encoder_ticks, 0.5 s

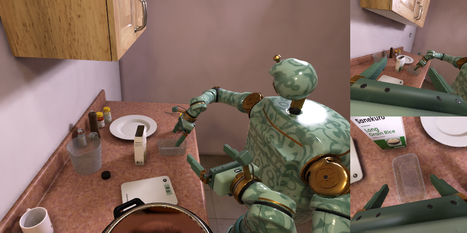R joints 48 72 -44 138 -154 104 25, 410 -305 96, 45 -1 -89, 0 -100 1, 110. L joints 40 44 4 129 -95 76 -35, 397 164 366, 32 -94 -7, -95 -32 -2, 110. Torso joints 385. Camera 570 606 737, -14 -86 -49, -99 13 5
2598,2870,1548,3613,296,3231,2335,110,2509,2544,2089,3515,971,2916,1645,110,385

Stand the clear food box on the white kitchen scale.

2569,2847,1527,3577,264,3193,2340,110,2509,2544,2089,3515,971,2916,1645,110,385
